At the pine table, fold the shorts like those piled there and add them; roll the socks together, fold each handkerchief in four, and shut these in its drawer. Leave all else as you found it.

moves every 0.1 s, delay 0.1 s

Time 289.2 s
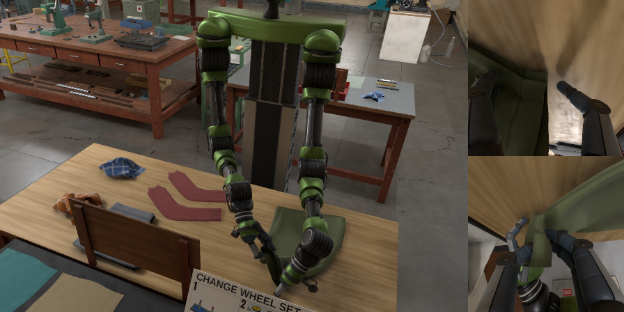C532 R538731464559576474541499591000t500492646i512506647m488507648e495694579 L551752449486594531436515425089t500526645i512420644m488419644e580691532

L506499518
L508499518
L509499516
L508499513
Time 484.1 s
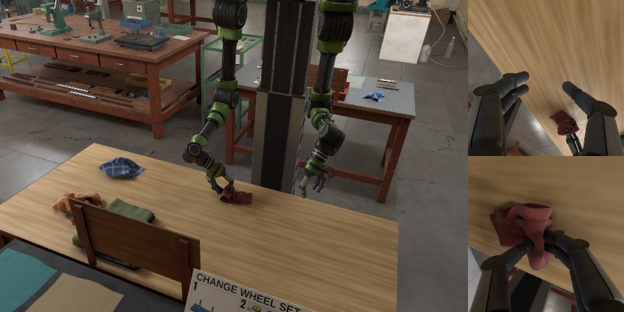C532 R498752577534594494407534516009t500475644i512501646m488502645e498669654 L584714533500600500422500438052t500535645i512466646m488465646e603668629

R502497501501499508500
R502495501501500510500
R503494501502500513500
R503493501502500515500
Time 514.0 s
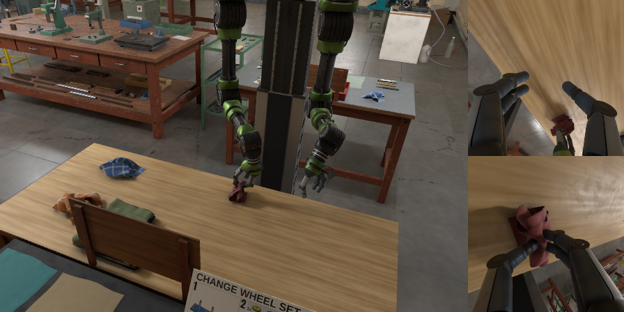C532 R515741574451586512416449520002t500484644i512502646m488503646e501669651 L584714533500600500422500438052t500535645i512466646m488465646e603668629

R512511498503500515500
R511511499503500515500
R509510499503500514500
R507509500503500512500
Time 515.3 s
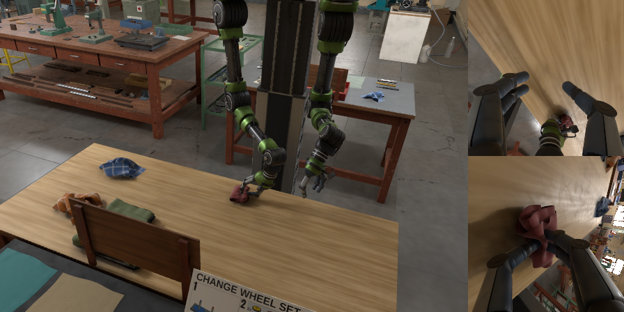C532 R520747573427566518436425515001t500484643i512502647m488503646e511667637 L584715533500600500422500438052t500535645i512466646m488465646e603668629

R498497501t500502499i500507498m500507499
R499497501t500487502i500520500m500522501
R499496501t500483503i500527500m500524501
R499496501t500481502i500526500m500524500
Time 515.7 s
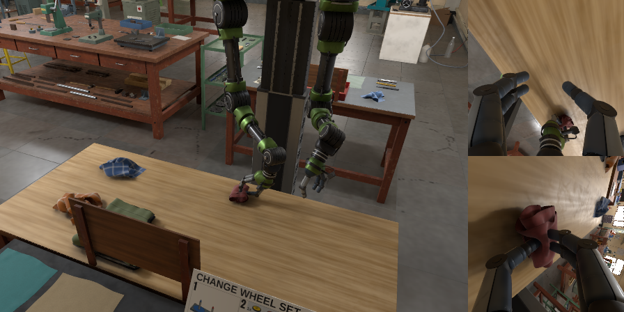C532 R520746573427566518436425515026t500476645i512518646m488520647e510667637 L584715533500600500422500438052t500535645i512466646m488465646e603668629

R499496501t500491501i500513500m500512500
R500497501t500498500i500504500m500504500
R500497502
R500496502
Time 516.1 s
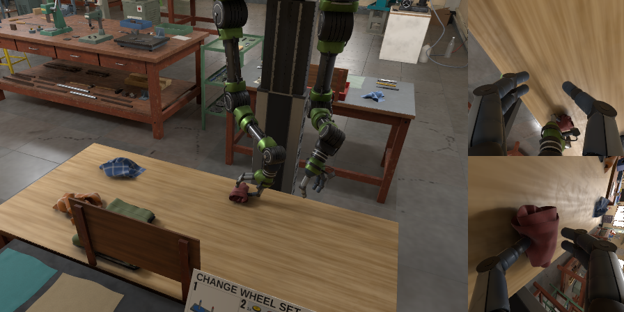C532 R520745573427566518436425515046t500468645i512531646m488531647e510667638 L584714533500600500422500438052t500535645i512466646m488465646e603668629

R499496501
R500496501
R502497500
R505498500
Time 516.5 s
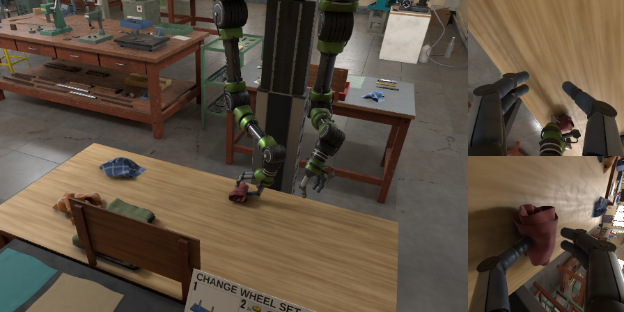C532 R520744573427566518436425515046t500468645i512531646m488531647e510667638 L584715533500600500422500438052t500535645i512466646m488465646e603668629

R508498499
R511497499
R514493498
R515489498
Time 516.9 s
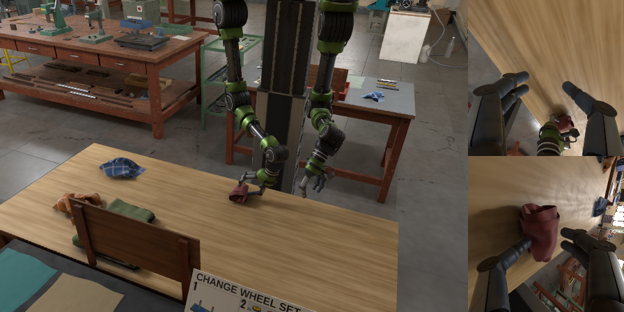C532 R524743573427566518436425515046t500468645i512531646m488531647e512666636 L584715533500600500422500438052t500535645i512466646m488465646e603668629

R511484498
R507480499
R503478500499500498500
R501479501499500495500
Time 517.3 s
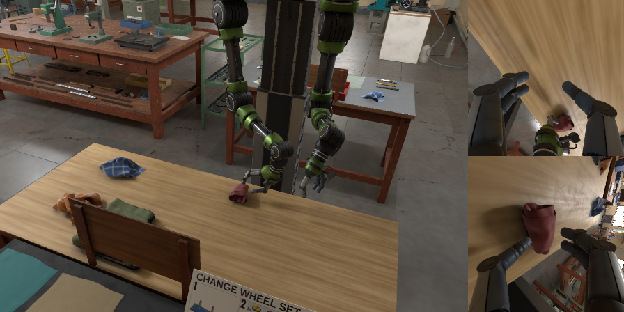C532 R527737572427566517435425515046t500468645i512531646m488531647e512666636 L584715533500600500422500438052t500535645i512466646m488465646e603668629

R499483502498500490500
R498487502497500485500
R496491502496500482500
R495493502495500481500
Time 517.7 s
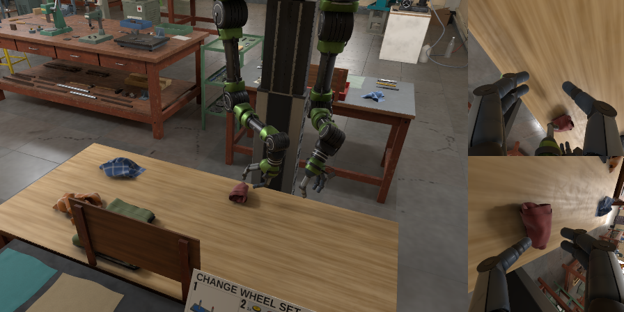C532 R527732572439577515425437518046t500468645i512531646m488531647e507668642 L584715533500600500422500438052t500535645i512466646m488465646e603668629

R494494502495500481500
R493494502496500481500
R491495503496500480500
R489496503496500480500
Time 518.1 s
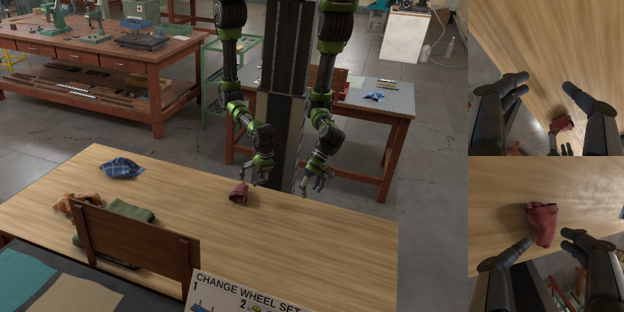C532 R525730572459590510412457521046t500468645i512531646m488531647e502669651 L584715533500600500422500438052t500535645i512466646m488465646e603668629

R487497504495500481500
R485498504495500482500
R485498505496500484500
R486498504497500486500
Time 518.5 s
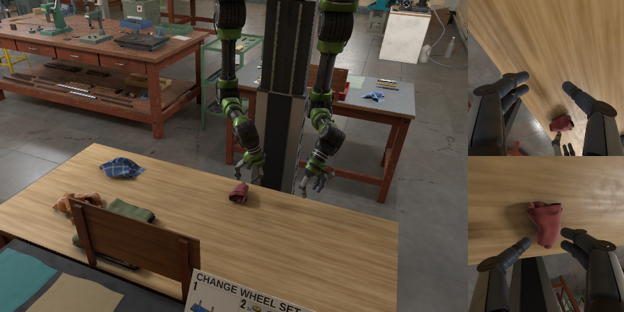C532 R521730573480598505405479522046t500468645i512531646m488531647e499669659 L584714533500600500422500438052t500535645i512466646m488465646e603668629

R489499503498500490500
R491499502498500493500
hold
R497500502
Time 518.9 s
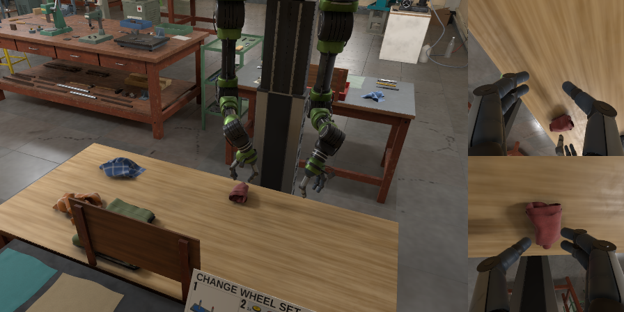C532 R518729574490599502403490523046t500468645i512531646m488531647e499669662 L584715533500600500422500438052t500535645i512466646m488465646e603668629

hold
hold
hold
B500498500
B499492500
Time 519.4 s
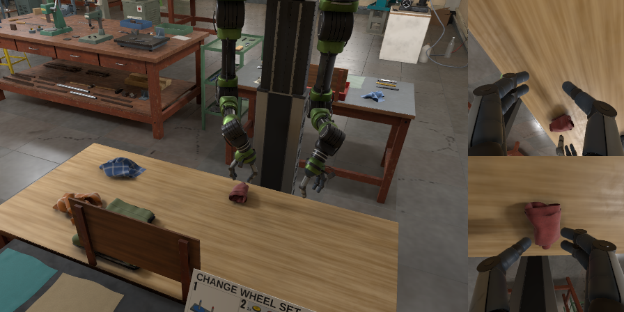C532 R517730574490599502403490523046t500468645i512531646m488531647e499669663 L584715533500600500422500438052t500535645i512466646m488465646e603668629

B498483500
B497473500
B496464500
B495457500
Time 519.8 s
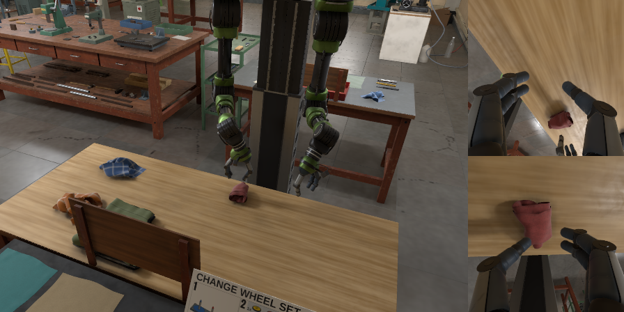C532 R508730579490599502403489523046t500468645i512531646m488531647e489669668 L574715538500600500422500438052t500535645i512466646m488465646e593668635

B494450500
B493445500
B493440499
B492437499
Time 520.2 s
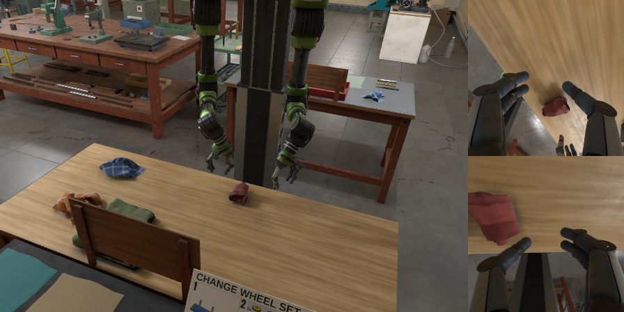C532 R487730591490599502403490523046t500468645i512531646m488531647e468669680 L553715549500600500422500438052t500535645i512466646m488465646e572668646

B492434500
B492433500
B492434500
B492435499
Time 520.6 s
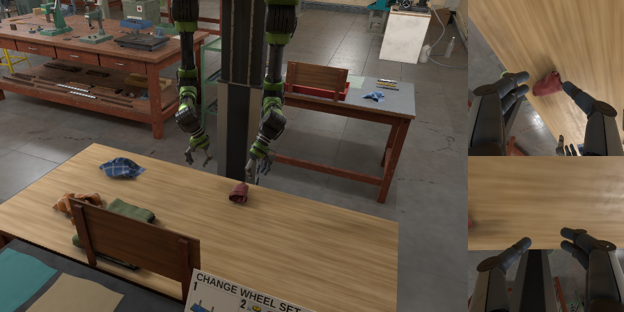C532 R460730605490599502403490523046t500468645i512531646m488531647e442669694 L526714564500600500422500438052t500535645i512466646m488465646e546668660

B493438499
B493442500
B494447500
B494453500
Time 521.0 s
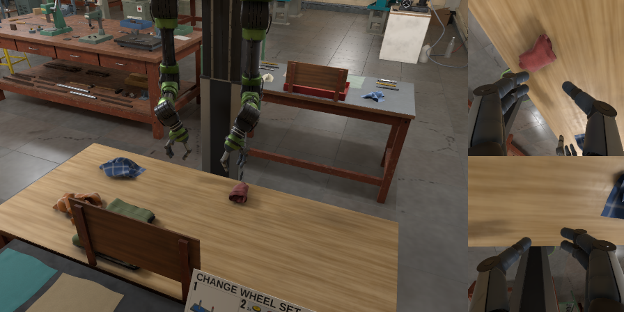C532 R437730618490599502403490523046t500468645i512531646m488531647e419669706 L503714576500600500422500438052t500535645i512466646m488465646e523668673

B495461500
B496469500
B498477500
B499486500
